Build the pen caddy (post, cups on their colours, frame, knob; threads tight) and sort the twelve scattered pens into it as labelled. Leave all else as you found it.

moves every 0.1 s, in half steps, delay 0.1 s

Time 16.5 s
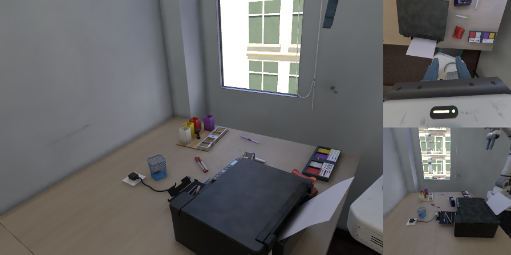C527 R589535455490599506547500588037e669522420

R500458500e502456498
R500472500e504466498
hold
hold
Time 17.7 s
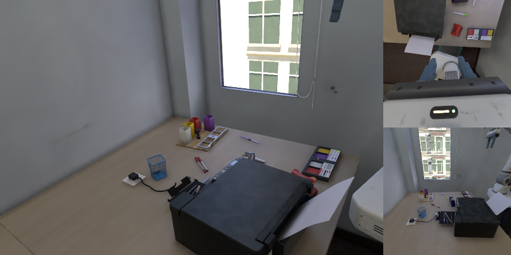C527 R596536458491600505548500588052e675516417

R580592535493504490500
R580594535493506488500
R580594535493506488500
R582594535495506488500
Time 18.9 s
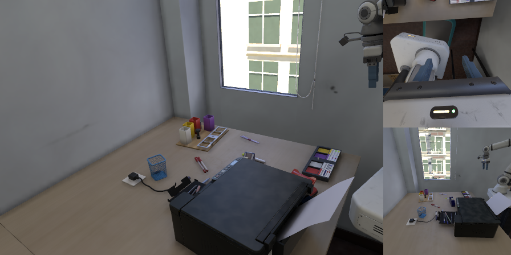C527 R645593479512599489558502582066e668519397

R580592537495504488500
R574584536495504490500
R564574532498502492500
R547554523500502494500
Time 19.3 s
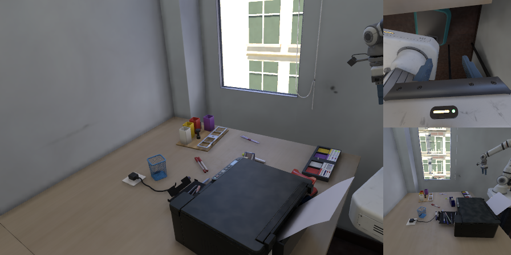C527 R662613486518597484560502580066e659515411

R531534516
R515516509500500498500
hold
hold
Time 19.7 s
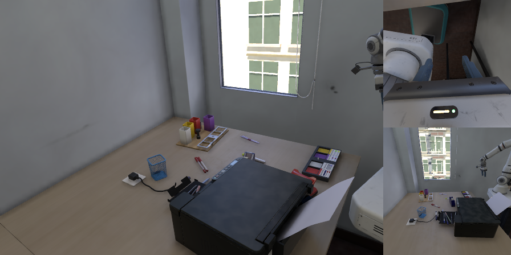C527 R667618488520597484560501580066e658515416

hold
hold
B502500495
B510500481
B519499460
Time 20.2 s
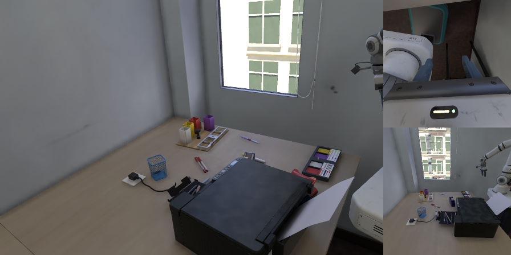C527 R666617488520597484560501580066e658515417

B526499441
R500500502 B529500430
B528499427
R502500502 B521499434
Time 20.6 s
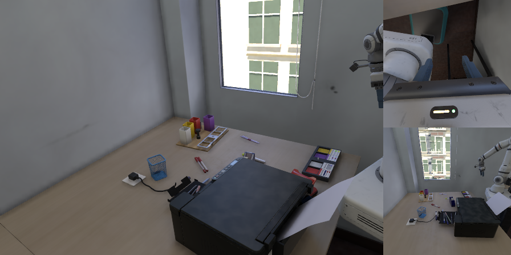C527 R668617496518597482567501574066e653515425

B511500451
B507498468
B513496474
B525496466
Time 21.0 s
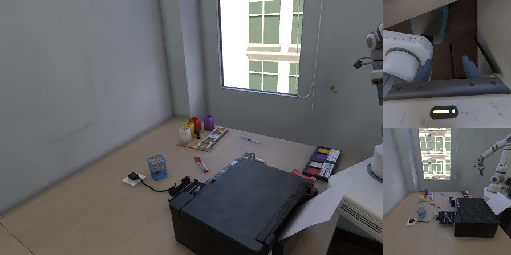C527 R673617499516597480575501566066e650515431

B537496460
B546497451
B550497443
B551497438
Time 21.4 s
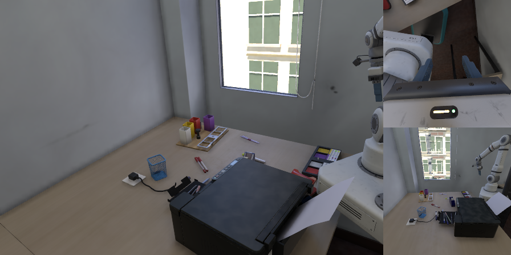C527 R675617510514597479581501559066e646515444

B549497436
R500500498 B543496440
B534496449
B523495462
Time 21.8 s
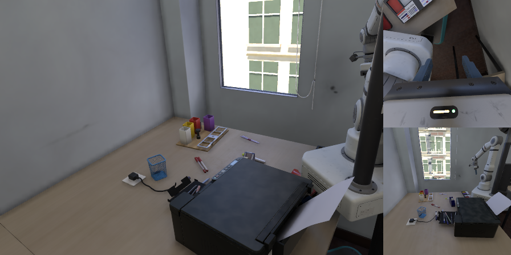C527 R677617526512597477588501548066e640515464

B512494483
R500500498
hold
hold
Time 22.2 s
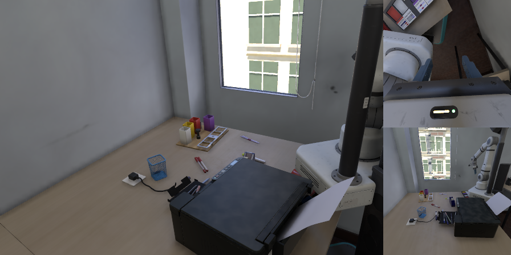C527 R680617530510597476591501542066e638515471

hold
hold
hold
R480508509500498500483 B500500500
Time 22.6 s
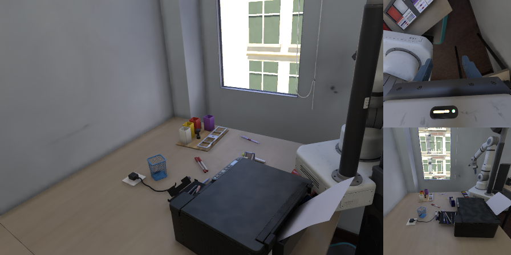C527 R680617530510597476591501542066e638515471

R455516523502498502500
R426528538502496502500
R405534548504494504500
R391540556504492506500
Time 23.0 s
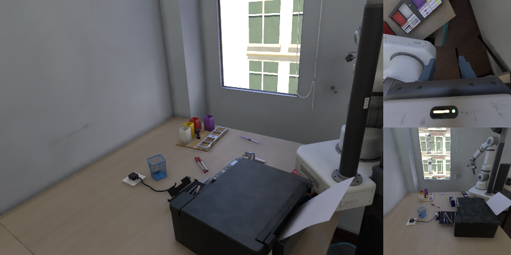C527 R672620533510597477590501543048e640515472

R385542557506490506500
R383544559506490506500
R383544559506490508500
R383542559506488508500
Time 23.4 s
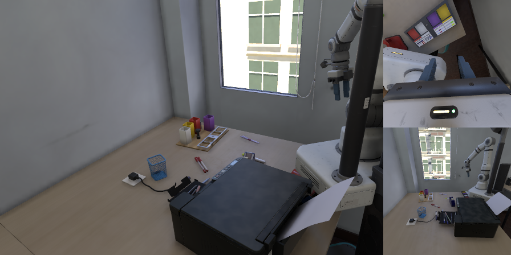C527 R650629545509598481587501549049e642514482

R381542559508488508500
R381542559508488508500
R381542559509488510500
R383542561509488510500
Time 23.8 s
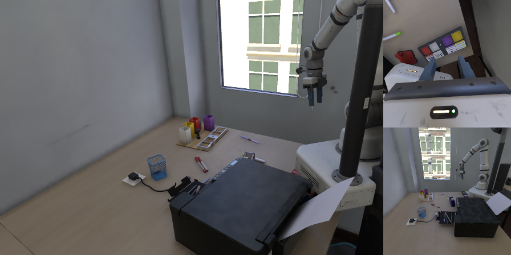C527 R626637556507599486583502556049e637516498

R383542561509488510500
R383544561508486508500
R381544561508486508500
R381542559509486510500
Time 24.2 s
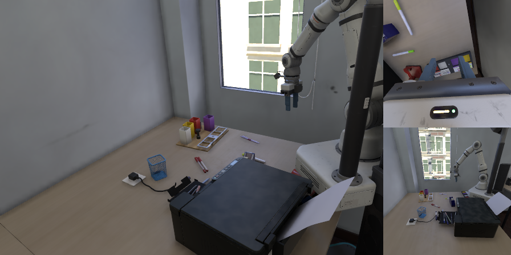C527 R603646568503600492577503563049e627522513

R381540559509486510500
R383542561509488510500
R383542561508488508500
R383542561508486508500
